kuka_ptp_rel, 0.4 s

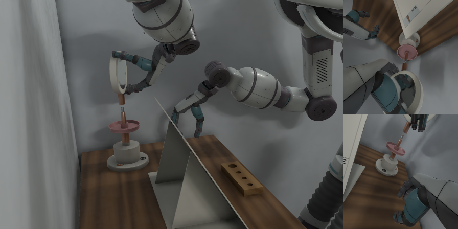R joints 2 25 -2 136 12 -81 23, 465 -261 65, -1 1 -100, 100 -6 -1, 44, tips 21 26 153, 34 90 155, 9 91 154. L joints 123 12 -119 121 25 -72 -30, 667 -134 331, 100 2 1, -2 50 87, 119, tips 21 19 149, 31 -136 150, 6 -136 152. Torso joints 509. Base. Camera 328 1055 551, 14 -95 -29, -99 -13 -6

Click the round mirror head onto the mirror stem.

R: PTP_REL {A1 -0.24, A2 0.01, A3 0.06, A4 -0.13, A5 0.05, A6 0.23, A7 -0.03}
R: GRIP(43.9)
L: PTP_REL {A1 -2.89, A2 0.41, A3 0.52, A4 -0.39, A5 -2.14, A6 -1.09, A7 -1.07}
SET_torso({t1 0.9})
